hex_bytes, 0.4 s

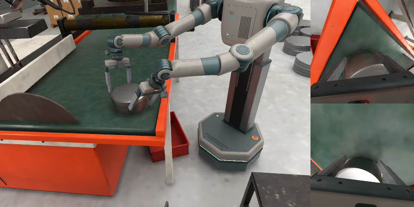R -255 605 986, -6 97 -23, 78 18 60, 115. L -120 609 809, -49 85 21, -76 -29 -58, 115. Camera 1612, -5 60 80, 100 8 0

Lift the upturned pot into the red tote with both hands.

7238C480E76B75479819A7A66E67DA8F489D7021A0
